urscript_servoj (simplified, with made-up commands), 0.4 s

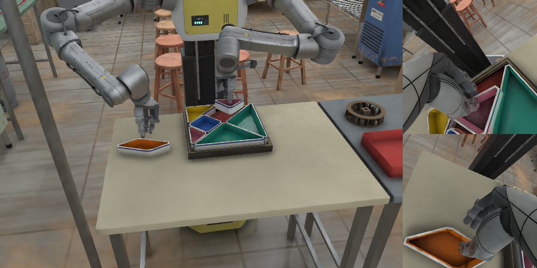R joints 61 66 -80 95 -76 79 58, 491 -297 67, 22 -10 -97, -90 37 -24, 32, tips 15 27 134, 25 75 135, 7 75 135, -10 44 71. L joints 63 30 -67 122 101 -96 -79, 390 19 102, 11 1 -99, 99 -4 11, 0, tips 17 -40 134, 25 -55 135, 7 -57 134, -12 -46 60. Torso joints 744. Base. Camera 1535 -212 746, -82 9 -56, 13 99 -4
right: servoj([1.0643, 1.1593, -1.3905, 1.6516, -1.3293, 1.3790, 1.0197])
right: rq_move(176)
right: set_thumb([0.015, 0.027, 0.134])
right: set_index([0.025, 0.075, 0.135])
right: set_middle([0.007, 0.075, 0.135])
right: set_ring([-0.010, 0.044, 0.071])
left: servoj([1.0915, 0.5290, -1.1638, 2.1257, 1.7703, -1.6760, -1.3835])
left: rq_move(255)
left: set_thumb([0.017, -0.040, 0.134])
left: set_index([0.025, -0.055, 0.135])
left: set_middle([0.007, -0.057, 0.134])
left: set_ring([-0.012, -0.046, 0.060])
set_torso([0.744])
set_base([0.000, 0.000, 0.0000])

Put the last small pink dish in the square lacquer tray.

right: servoj([1.0646, 1.1588, -1.3903, 1.6522, -1.3290, 1.3789, 1.0207])
right: set_thumb([0.014, 0.027, 0.134])
left: servoj([1.1045, 0.4536, -1.1768, 2.0591, 1.7436, -1.6588, -1.3660])
left: set_thumb([0.016, -0.053, 0.130])
left: set_index([0.023, -0.048, 0.133])
left: set_middle([0.006, -0.054, 0.133])
